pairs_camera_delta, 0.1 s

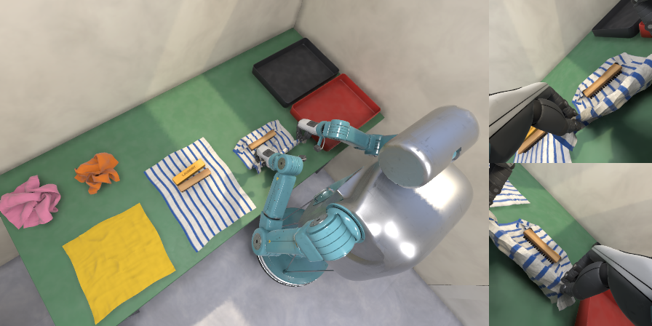R 240 -113 1204, -13 39 91, -62 -75 23, 0, tips 15 37 125, 22 48 125, 4 47 126. L 73 -4 1135, -13 39 91, 61 75 -24, 0, tips 14 -37 125, 22 -49 125, 4 -50 125. Base. Camera 1939, 13 -39 -91

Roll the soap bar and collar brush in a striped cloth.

R: position x=-11 y=-25 z=-4 rotation rx=+0.0 ry=+0.0 rz=+0.1 thumb thumb_x=+1 thumb_y=+13 thumb_z=-4 index index_x=-1 index_y=-7 index_z=-3 middle middle_x=+0 middle_y=-4 middle_z=-2 | L: position x=-11 y=-23 z=-5 rotation rx=+0.0 ry=+0.0 rz=+0.0 thumb thumb_x=+1 thumb_y=-15 thumb_z=-5 index index_x=-2 index_y=+8 index_z=-3 middle middle_x=+1 middle_y=+3 middle_z=-2 | base forward=+0 left=+0 turn_left=+0.0
